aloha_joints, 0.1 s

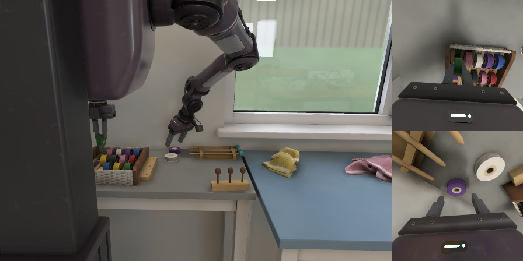R joints 70 29 -99 58 -39 5 70, 651 -138 49, 30 36 -88, -76 65 1, 68. L joints 95 23 -123 84 -59 8 -29, 521 130 110, 0 -1 -100, -1 -100 1, 17. Torso joints 798. Camera -468 -228 411, 96 0 -27, 0 -100 1
[1.666, 0.400, -2.146, 1.465, -1.030, 0.142, -0.507, 0.16, 1.230, 0.503, -1.734, 1.010, -0.672, 0.093, 1.222, 0.61, 0.798]

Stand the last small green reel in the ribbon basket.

[1.664, 0.394, -2.150, 1.461, -1.034, 0.137, -0.505, 0.00, 1.226, 0.503, -1.734, 1.011, -0.668, 0.082, 1.226, 0.61, 0.798]
